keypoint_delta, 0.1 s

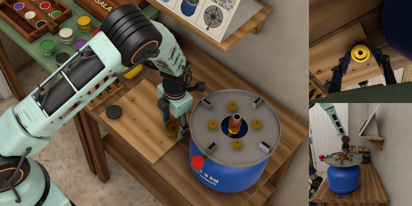R 39 1175 725, 0 100 0, 58 0 -82, 70. Camera 1214, -2 82 57, 100 2 0

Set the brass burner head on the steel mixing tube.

R500500500523500467477500533
